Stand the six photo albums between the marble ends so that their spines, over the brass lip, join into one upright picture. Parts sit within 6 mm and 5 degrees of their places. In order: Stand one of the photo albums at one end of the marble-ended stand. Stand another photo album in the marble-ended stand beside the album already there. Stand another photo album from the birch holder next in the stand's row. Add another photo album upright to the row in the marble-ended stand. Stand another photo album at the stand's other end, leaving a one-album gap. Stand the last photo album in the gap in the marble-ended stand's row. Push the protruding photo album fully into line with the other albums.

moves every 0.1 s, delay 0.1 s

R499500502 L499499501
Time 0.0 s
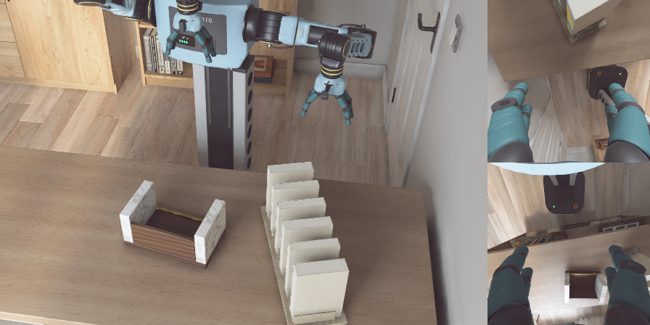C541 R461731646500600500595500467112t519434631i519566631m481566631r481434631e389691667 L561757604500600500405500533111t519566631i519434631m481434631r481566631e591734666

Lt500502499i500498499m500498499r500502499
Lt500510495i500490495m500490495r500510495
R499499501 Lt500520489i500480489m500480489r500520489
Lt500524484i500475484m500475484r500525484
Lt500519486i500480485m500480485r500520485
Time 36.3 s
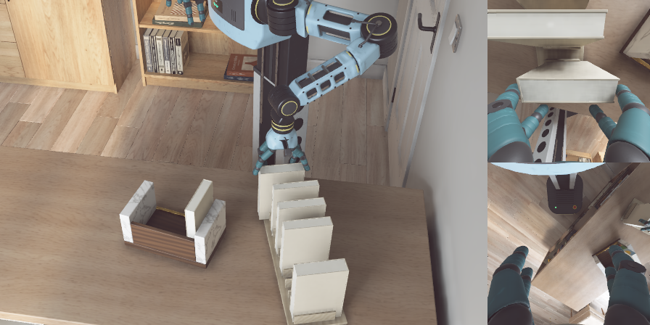C541 R459699650500600500554500416112t519434631i519566631m481566631r481434631e415658711 L526780573500600500401500488111t518572628i519426627m481463631r481537631e589695605

Lt500473507i500542509m500531492r500469492
Lt500471506i500546507m500532490r500468490
Lt500467507i500552507m500525490r500475490
Lm500512495r500489495
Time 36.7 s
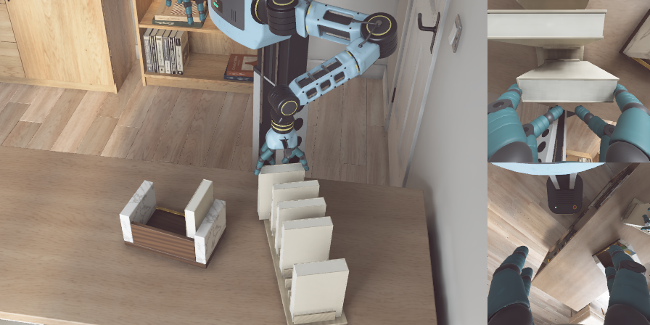C541 R459699650500600500554500416112t519434631i519566631m481566631r481434631e415658711 L526780573500600500401500488111t518568629i519429628m481492624r481508624e589695605

Lm500504499r500496499
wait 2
L501493501
L501483501e503503507
L500467501
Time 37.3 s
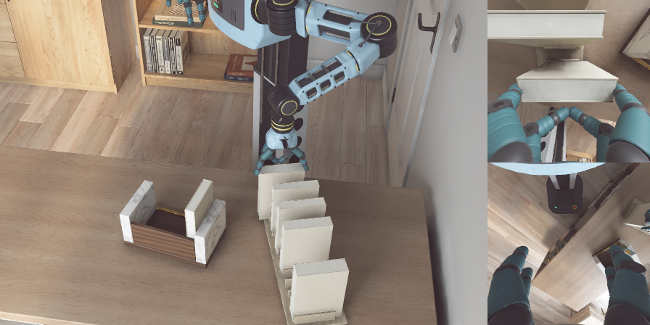C541 R459699649500600500554500416112t519434631i519566631m481566631r481434631e415658711 L526779573500600500401500488111t518567629i519429628m481494624r481507624e590695606

L500453502
L500442503e507499515
Re500499500 L500434502e505502511
Re501499499 L500432502t500473501i500548498m500509495r500490495e503504506
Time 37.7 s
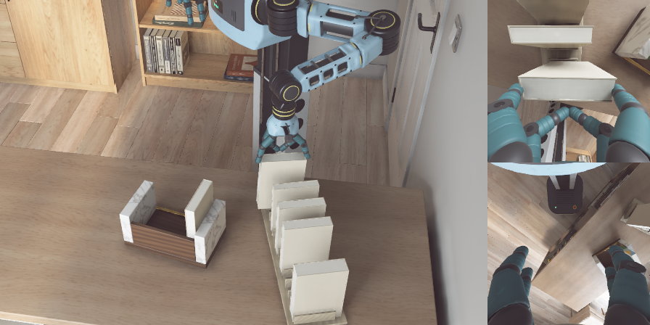C541 R459699650500600500554500416112t519434631i519566631m481566631r481434631e415658711 L526763573499600500401499488074t518547635i519456636m481494624r481507625e593695611

Re501500499 L500436501t500479494i500530488e500504500
L500439501500499499500t500517496i500490496m500473507r500527507
L500457501t500511497
L500476502t500501499i500483502m500479506r500521506
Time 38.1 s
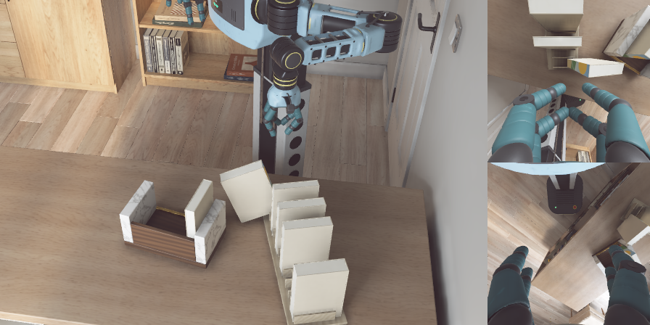C541 R459699649500600500554500416112t519434631i519566631m481566631r481434631e415658711 L526741573499600499401499487039t518537633i519482630m481486628r481514628e592696611

L500492502501500500500t500491499i500490501m500488502r500512502
Li500496500r500505500
Lm500496500
hold
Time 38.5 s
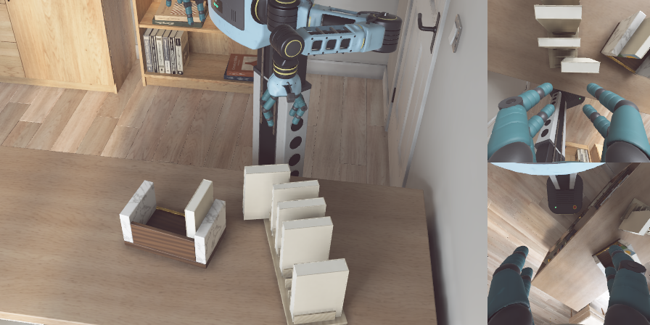C541 R459699650500600500554500416112t519434631i519566631m481566631r481434631e415658711 L526737573499600500401499487049t518533631i519468631m481469631r481532631e592695610

hold
hold
hold
hold
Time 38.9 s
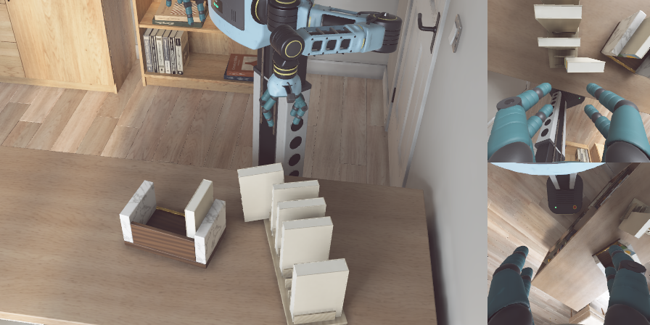C541 R459699650500600500554500416112t519434631i519566631m481566631r481434631e415658711 L526737573500600500401500487049t518533631i519467631m481467631r481533631e592695610

hold
hold
hold
hold
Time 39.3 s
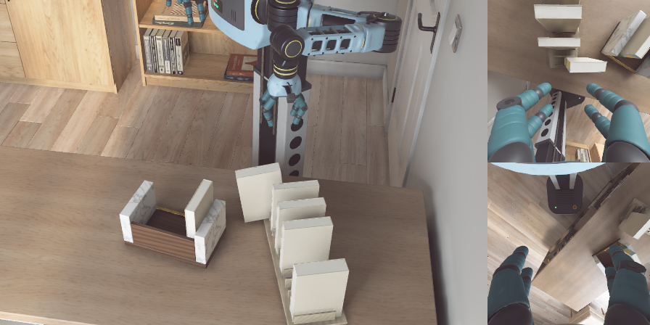C541 R459699650500600500554500416112t519434631i519566631m481566631r481434631e415658711 L526737573500600500401500487049t518533631i519467631m481467631r481533631e592695610

hold
L497506500500500499500t500502500i500498500m500498500r500502500
L493512499t500514500i500486500m500486500r500514500
L491517498500500498500t500526500i500474500m500474500r500526500
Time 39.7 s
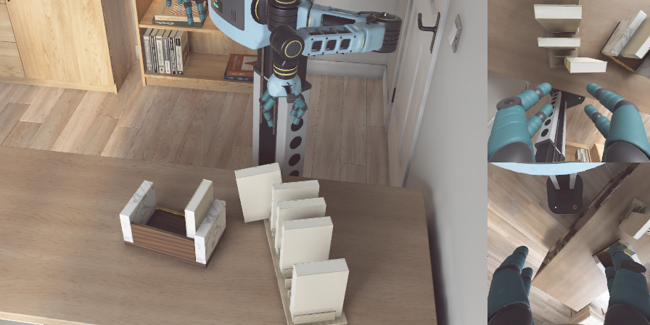C541 R459699650500600500554500416112t519434631i519566631m481566631r481434631e415658711 L526739573500600500401500487051t518534631i519466631m481466631r481534631e592695609

L490519498500500498500t500529499i500465497m500465497r500535497
L490519498500500497500t500529493i500467493m500467493r500533493
L489519498t500521493
L490519498500500498500t500512494
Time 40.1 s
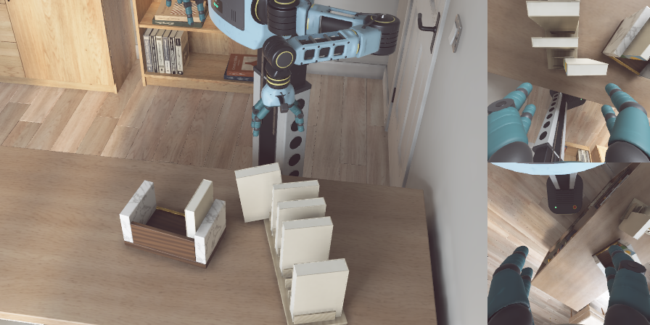C541 R459699650500600500554500416112t519434631i519566631m481566631r481434631e415658711 L522745572503600501401503487111t518569629i519431628m481431628r481569628e589694604

L490519497500500498500m500495497
L490519497500500498500
L489519497500500498500
L490520497500500498500
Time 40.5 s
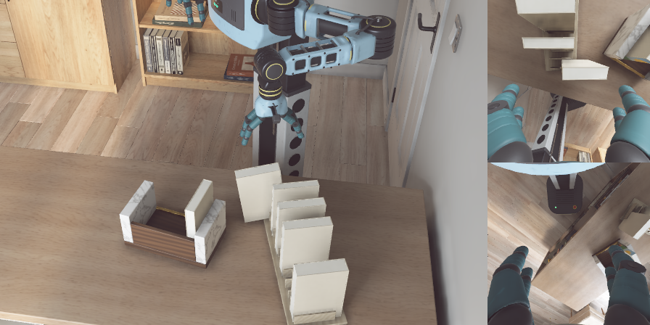C541 R459699650500600500554500416112t519434631i519566631m481566631r481434631e415658711 L518752570506600501401506487111t518577624i519424625m481423625r481576625e585693598

L490519497499500497500
L490519498
L490519498500500498500
L490519498500501498500
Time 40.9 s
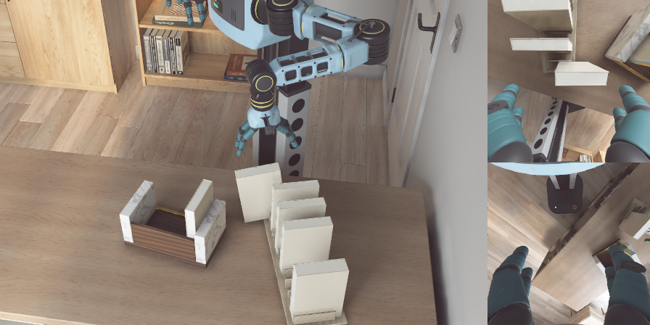C541 R459699650500600500554500416112t519434631i519566631m481566631r481434631e415658711 L515760569509600501401509487111t518577624i519424625m481423624r481576625e580693592

L490519497500501497500
L489519497
L490519497500500498500
L492516498
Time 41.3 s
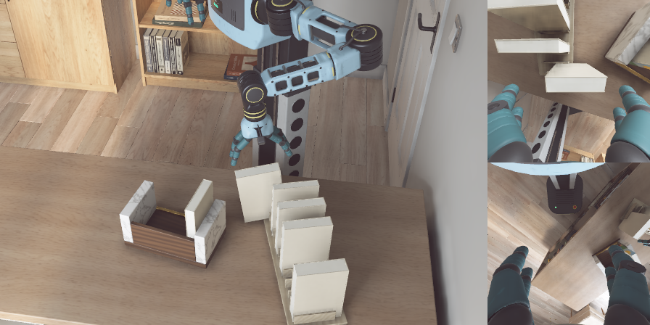C541 R459699650500600500554500416112t519434631i519566631m481566631r481434631e415658711 L511766567512599502402512488111t518577624i519424625m481423624r481576625e576694588

L494512499500500499500
hold
hold
L500500501499500500500
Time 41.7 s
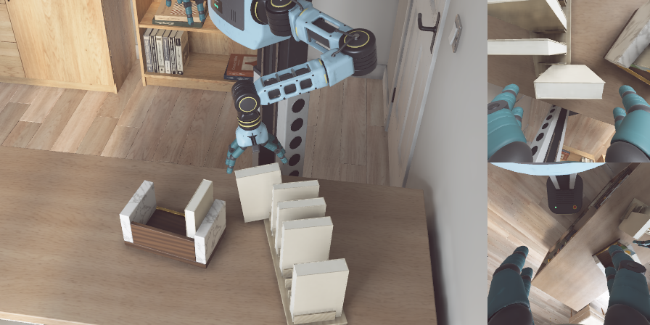C541 R459699650500600500554500416112t519434631i519566631m481566631r481434631e415658711 L509771566514599502402514488111t518577624i519424625m481423624r481576625e572695584

hold
hold
L500499502
hold
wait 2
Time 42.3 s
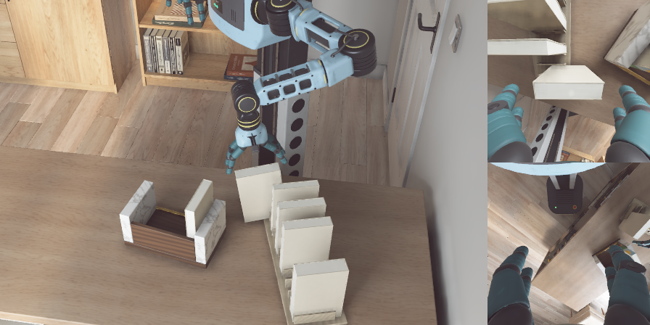C541 R459699650500600500554500416112t519434631i519566631m481566631r481434631e415658711 L509771566514599502402514488111t518577624i519424625m481423624r481576625e572695584

L501507501
L502515502
L503521502
L503521502
L502516502500500500500
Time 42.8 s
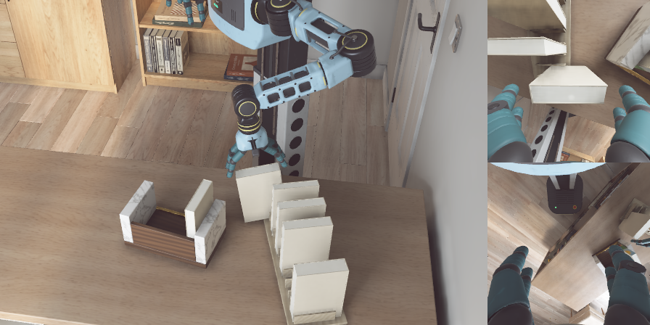C541 R459699650500600500554500416112t519434631i519566631m481566631r481434631e415658711 L509776567514599502402514488111t518577624i519424625m481423624r481576625e571696584

L501510502
L501504502
hold
hold
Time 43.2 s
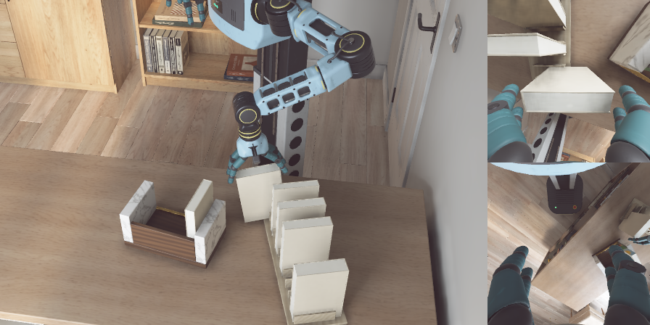C541 R459699650500600500554500416112t519434631i519566631m481566631r481434631e415658711 L510780567514599502402514488111t518577624i519424625m481423624r481576625e570696583

Lt500495504i500506504m500506504r500494504
Lt500489507i500512506m500512507r500488506
Lt500489506i500512506m500512506r500488506
Lt500487503i500500499m500512504r500488503
Lt500494502i500509503m500508503r500494502
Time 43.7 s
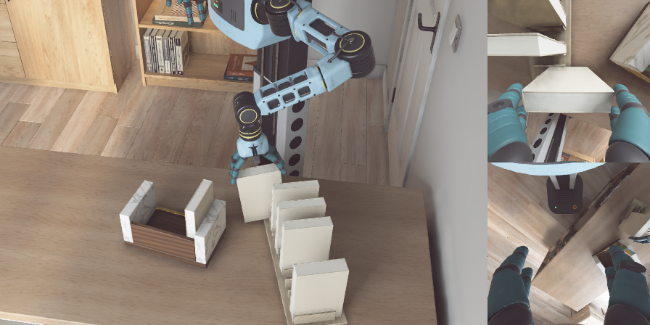C541 R459699650500600500554500416112t519434631i519566631m481566631r481434631e415658711 L510780567514599502402514488111t518570629i519428628m481429628r481569629e571696583

Lt500484505i500528508m500525507r500478506
Lt500476506i500550509m500537506r500465506
Lt500472505i500553507m500536504r500461504
Li500556506m500520501r500463503
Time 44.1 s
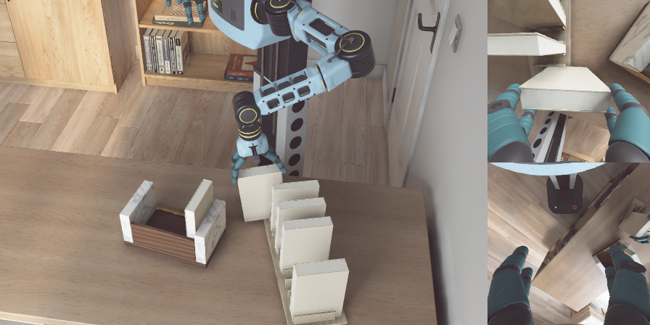C541 R459699650500600500554500416112t519434631i519566631m481566631r481434631e415658711 L510780567514599502402514488111t519565631i519427627m481448634r481562631e571696583

Lt500474504i500551508m500502500r500464502
Lt499474504i500553508m500495500
hold
hold
L501499501500500500500t499477504i500557509m500499500r500469502
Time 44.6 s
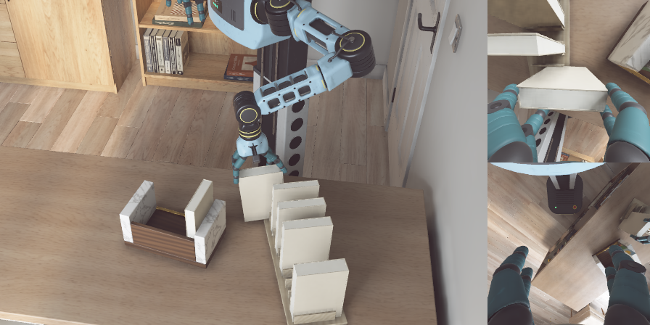C541 R459699650500600500554500416112t519434631i519566631m481566631r481434631e416658711 L509780567513599502402513488111t519560632i519424625m481462636r481556633e571696583

hold
Li500559509
Li500560508m500501499
L500499501500500500500i500562508
hold
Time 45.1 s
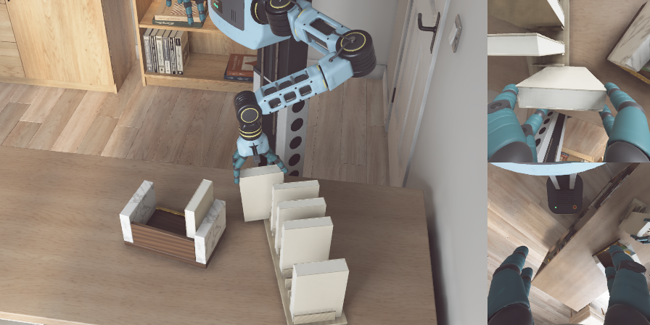C541 R459699650500600500554500416112t519434631i519566631m481566631r481434631e416658711 L509779567512599502402512487111t519559632i519423625m481462635r481555633e571696584

Li500564507
hold
Lt499485503i500546511r500480502
Lt500496501i500512506r500494501
Lt500501500i500499499m500499500r500501500
Lt500503501i500497498m500496501r500503501
Lt500506499i500496496m500492501r500507499
Lt499517492i500488491m500465492r500520492
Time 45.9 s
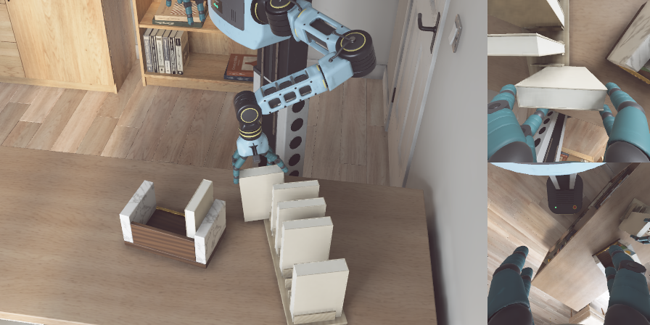C541 R459699650500600500554500416112t519434631i519566631m481566631r481434631e415658711 L509779567512599502402512488111t519562633i519420623m481460635r481557634e571696584

Li500491494m500459486
Lt499510494i500498499m500459481
Lt500503498i500507504m500471481r500506496
Li500510506m500489492
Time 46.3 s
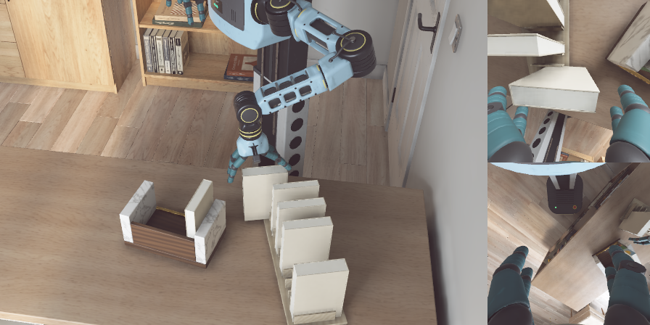C541 R459699650500600500554500416112t519434631i519566631m481566631r481434631e415658711 L509779567512599502402512488111t518577625i519412618m481419623r481575626e571696584

Li500509505m500505503
Lm500510506r500501499
Li500503502m500509506
hold
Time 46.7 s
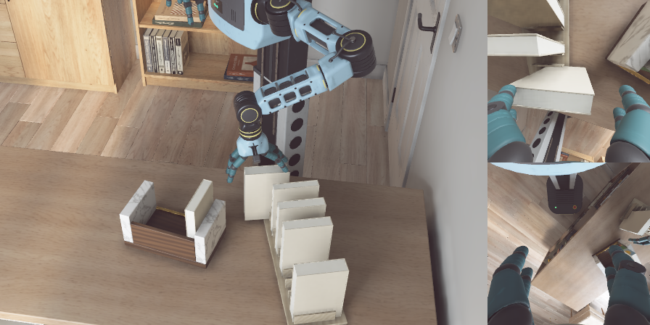C541 R459699650500600500554500416112t519434631i519566631m481566631r481434631e415658711 L509779567512599502402512488111t519577625i519422623m481419622r481577625e571696584

Lm500503502
hold
hold
L501494502500500498500i500501501
L503488503
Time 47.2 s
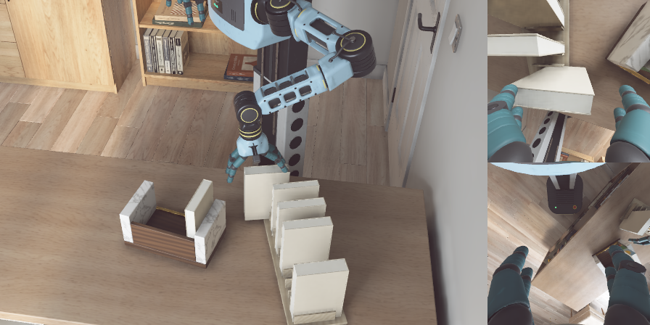C541 R459699650500600500554500416112t519434631i519566631m481566631r481434631e415658711 L510779567513599502402513488111t519577625i519422624m481423624r481577624e571696583

L506485506499501501500
L511486510499502505500
L516489514499503508500
L518491515499502508500
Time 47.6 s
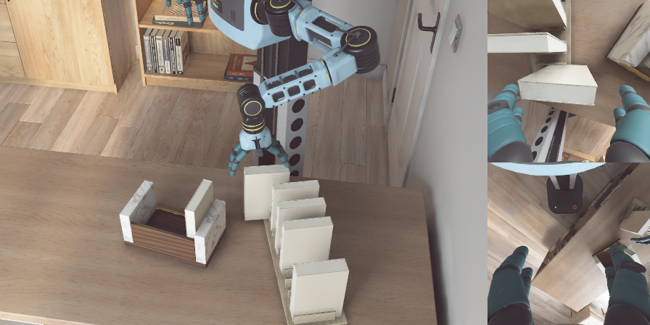C541 R459699649500600500554500416112t519434631i519566631m481566631r481434631e415658711 L512775568510599501401510489111t519577625i519423625m481423624r481577624e574694586

L515494513499502507500
L510496509
L505498505500501503500
hold
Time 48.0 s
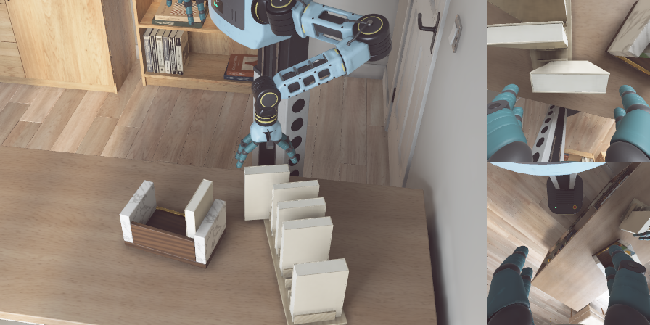C541 R459699650500600500554500416112t519434631i519566631m481566631r481434631e415658711 L516773572502600500400502491111t519577625i519423625m481423624r481577624e583690595

hold
hold
hold
hold
L500505501
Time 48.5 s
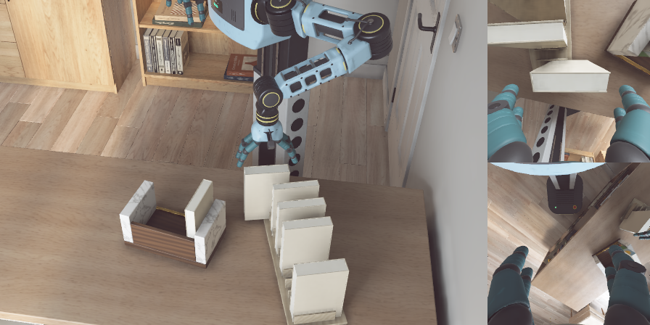C541 R459699650500600500554500416112t519434631i519566631m481566631r481434631e415658711 L517773572502600500400502492111t519577625i519423625m481423624r481577624e583690596

L499510501500499500500
L499514501500499501500
L499515501
L500513501500499501500
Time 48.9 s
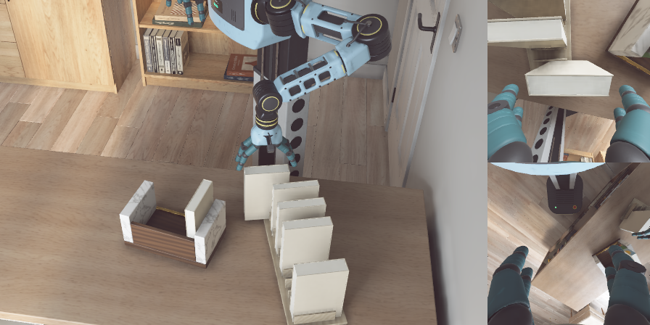C541 R459699650500600500554500416112t519434631i519566631m481566631r481434631e415658711 L516777572501600500400501491111t519577625i519423625m481423624r481577624e582691594

L500509501
hold
L500501502
hold
